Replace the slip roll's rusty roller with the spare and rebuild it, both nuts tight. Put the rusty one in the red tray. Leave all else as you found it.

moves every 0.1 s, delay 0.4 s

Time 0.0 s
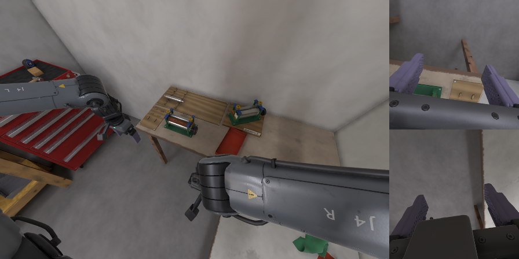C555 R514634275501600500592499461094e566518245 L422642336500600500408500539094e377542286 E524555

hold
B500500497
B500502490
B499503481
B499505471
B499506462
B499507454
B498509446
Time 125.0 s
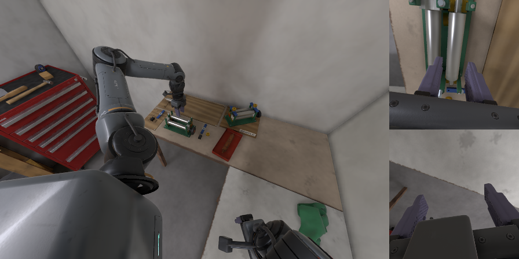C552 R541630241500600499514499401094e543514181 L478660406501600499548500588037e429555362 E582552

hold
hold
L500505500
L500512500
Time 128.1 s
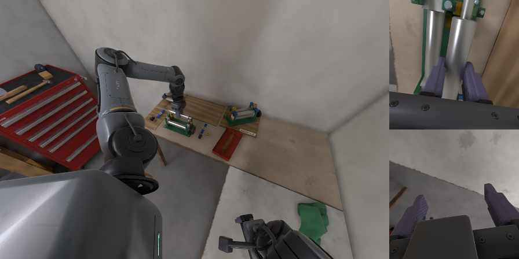C552 R538629243500600499514499401094e540513183 L474660408500600500542500591029e427555365 E582552

L475499547506499498500
L475499547506499498500
L476499547506500498500
L476500547506500498500
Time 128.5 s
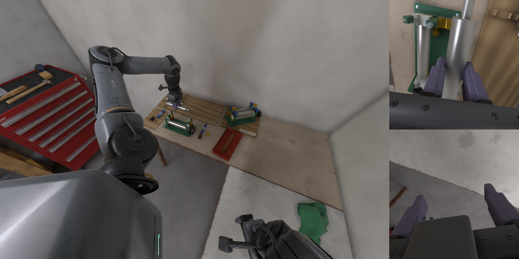C552 R538630243500600499514499401094e540513183 L468652419503600504542495591029e424553363 E582552

L477506545506500498500
L480514540505500498500
L485525529504500499500
L491533518
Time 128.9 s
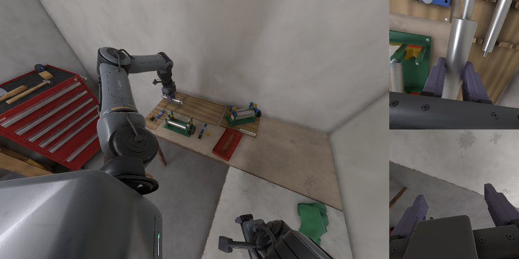C553 R541630241500600499514499401094e542513181 L461653438506599512541487590029e431556364 E582552

L496536508502500500500
L499535503
L499528501
L500519501
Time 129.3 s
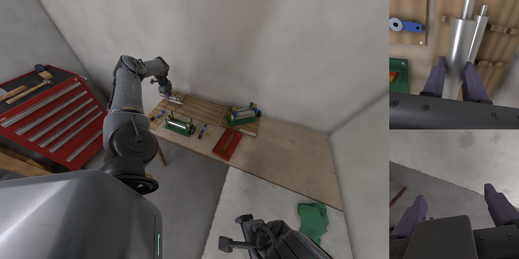C552 R541630241500600499514499401094e542513181 L453662453509598518541480589029e441564368 E582552

L499509502
hold
hold
hold
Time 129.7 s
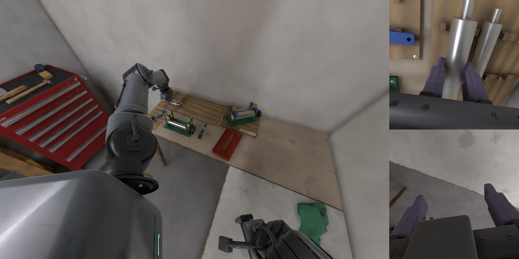C552 R538630243500600499513499401094e540513182 L451676456509598519541479589029e444572372 E582552

hold
hold
L500497502
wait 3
L499506503
L499513504
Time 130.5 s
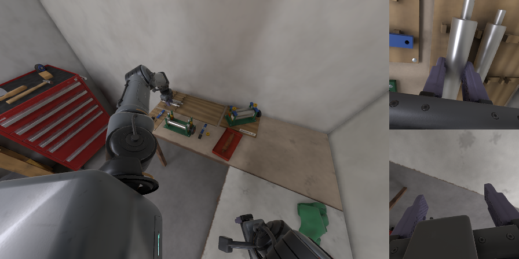C552 R538630243500600499514499401094e540513183 L449678456509598519541479589029e445573372 E582552

L500513502
L499509501
L499504501
hold
hold
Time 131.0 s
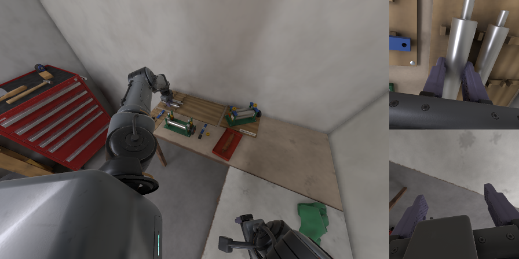C552 R541630241500600499514499401094e542513181 L453682455509598519541479589029e450576370 E582552

hold
hold
L499499502
hold
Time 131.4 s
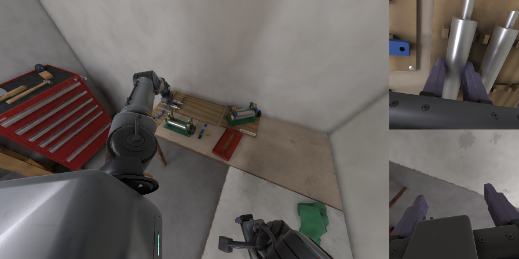C552 R538630243500600499514499401094e540513183 L449684456509598519541479589029e450578372 E582552

L499499502
hold
hold
L500497500
hold
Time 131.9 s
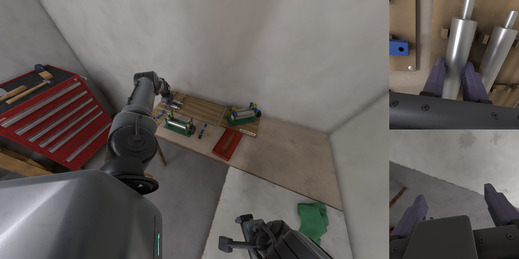C552 R541630241500600499514499401094e542514181 L453685455509598519541479589029e453579370 E582552

hold
hold
hold
L499500503500500500510
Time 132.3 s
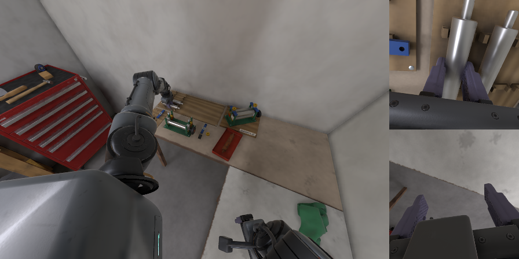C553 R541630241500600499514499401094e542514181 L453684454509598519541479589029e453578370 E582552

L499500503500500500508
hold
hold
hold
hold
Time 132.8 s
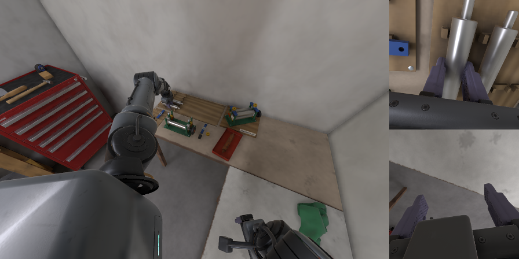C553 R541630241500600499514499401094e542513181 L453685455509598519541479589029e453579370 E582552

L500498500
L500492499
L499485498500500500497
L499477494500504502500
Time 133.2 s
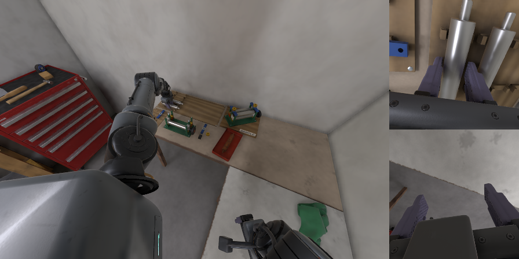C552 R541630241500600499514499401094e542514181 L452684455509598519541479589037e453579370 E582552

L499469493499509503496
L500464493499514505500
L500463493499517506496
L501466491498518506500
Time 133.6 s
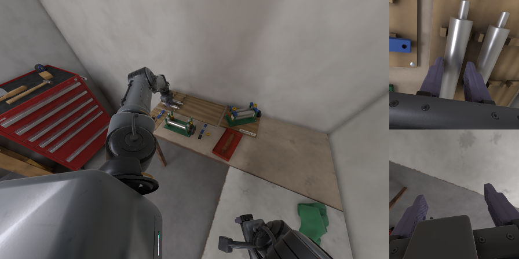C552 R541630241500600499514499401094e542514181 L452680454509598519541479589034e449576370 E582552

L502470489498519506497
L504476486498519506500
L505482484498518505496
L506488482498518505500
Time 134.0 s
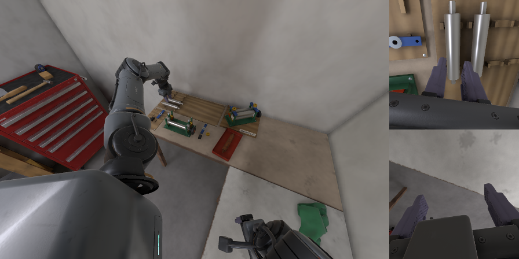C552 R541630241500600499514499401094e542514181 L452664451505598517561483578026e442567369 E582552

L507492479498519505497
L508495477498519505500
L509498476498518505496e491489494
L509500475498518505500
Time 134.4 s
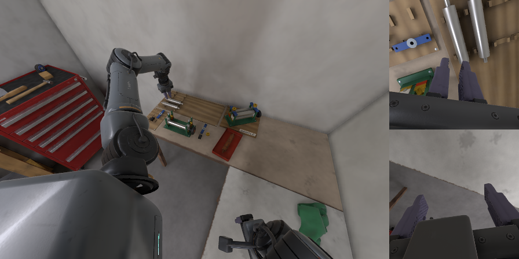C552 R541630241500600499514499401094e542514181 L454654445501599513581491558019e439558367 E582552

L509500475498518504497
L509500475497518504500
L509500475497518505500
L509500475497518505500
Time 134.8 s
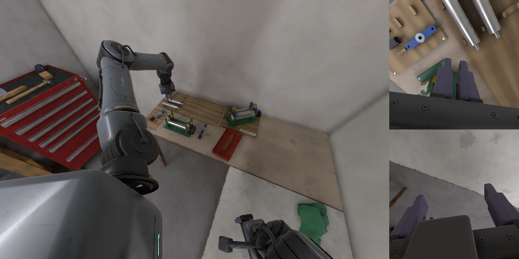C552 R541630241500600499514499401094e542514181 L458652435497599511595499532012e435551364 E582552

L508500475497518504497
L508502475496518504500
L508503476496518504495
L507511479497518504500
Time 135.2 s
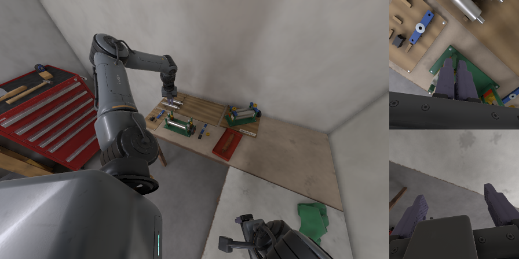C552 R541630241500600499514499401094e542513181 L462652423492599509600507504009e433546362 E582552

L505521483497516504500
L502529490498512503500
L498533498499508503500
L496532500500505502500
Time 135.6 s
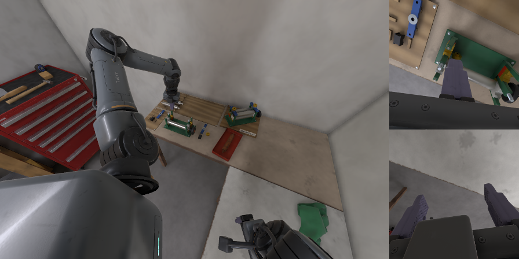C552 R541630241500600499514499401094e542513181 L465653413488599507596513476000e433543361 E582552

L497528500
L497522501500501500500
L498517501
L499510500
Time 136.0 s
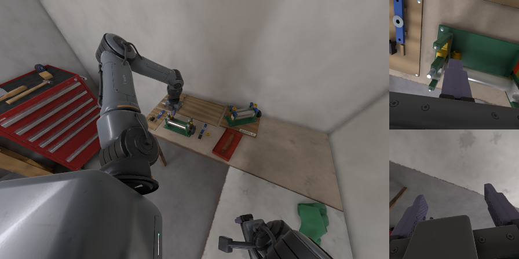C552 R541630241500600499514499401094e542513181 L465666409484599507590517460000e438547364 E582552

hold
L500500500
hold
hold
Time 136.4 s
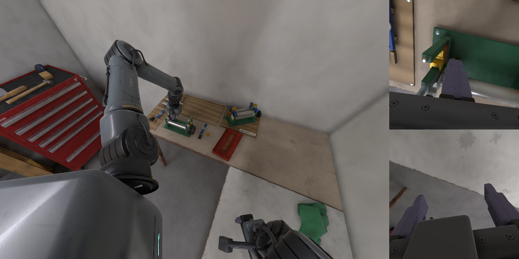C552 R541630241500600499514499401094e542513181 L464676410484599507589517459000e441552366 E582552

hold
hold
L500500499
L501499498
hold
L500500500
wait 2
